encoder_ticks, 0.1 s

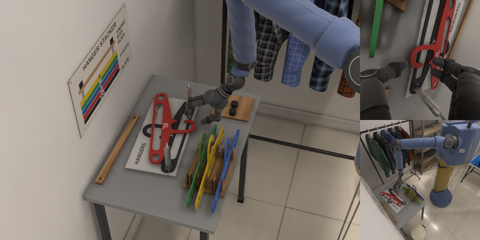R joints 22 97 -126 96 45 -23 123, 101 -949 850, 45 -42 -79, 58 -54 61, 56, tips 0 -41 171, 15 38 171, -15 38 171. Torso joints 927. Base. Camera 1211 302 2504, -45 -55 -71, -75 66 -3
2296,3150,619,3141,2556,1791,3443,56,0,-41,171,15,38,171,-15,38,171,927,0,0,2048

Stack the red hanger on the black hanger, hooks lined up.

2288,3201,742,3112,2329,1945,3497,52,0,-36,166,15,40,172,-15,40,172,927,0,0,2048
